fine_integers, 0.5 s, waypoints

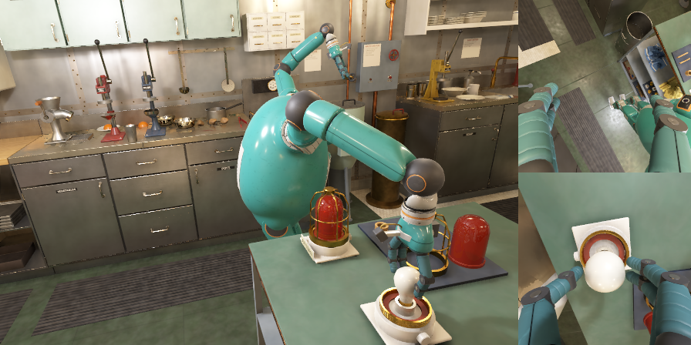R 181 -735 129, 0 1 -100, -11 99 1, 62, tips 0 -40 145, 12 39 146, -12 39 146. L 310 424 438, 34 -28 -90, -29 -94 18, 126, tips 0 75 145, 12 -74 147, -12 -74 147. Base. Camera -107 -1308 617, -2 93 -37, 100 0 -6
18102,-73468,12890,1713,-31337,-166,6184,0,-4020,14539,1152,3877,14625,-1151,3871,14619,30956,42359,43798,28255,-3666,5585,12610,0,7515,14544,1152,-7410,14652,-1152,-7410,14652,0,0,0

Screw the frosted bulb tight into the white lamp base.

18241,-73432,12961,17740,-25955,-150,6195,0,-3967,14547,1152,3830,14631,-1152,3827,14625,30970,42344,43780,28260,-3666,5581,12610,0,7515,14544,1152,-7410,14652,-1152,-7410,14652,-11,4,-1
